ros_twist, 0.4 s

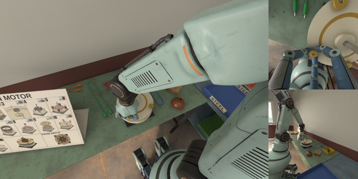R 251 114 102, 0 0 -100, -14 -99 0, 19, tips 0 -17 145, 18 2 145, -12 13 145. Base. Head -25 55. Camera 46 180 623, 52 -24 -82, -42 -91 0

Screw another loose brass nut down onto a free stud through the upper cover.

twist: {linear: {x: 0.000, y: 0.000, z: 0.000}, angular: {x: 0.00, y: 0.00, z: -1.57}}
gripper: {position: 0.004}
thumb: {thumb_x: 0.000, thumb_y: 0.008, thumb_z: -0.005}
index: {index_x: -0.018, index_y: 0.005, index_z: -0.009}
middle: {middle_x: 0.006, middle_y: -0.020, middle_z: -0.009}
cmd_vel: {linear: {x: 0.000, y: 0.000}, angular: {z: 0.000}}
head: {pan: 0.00, tilt: 0.00}
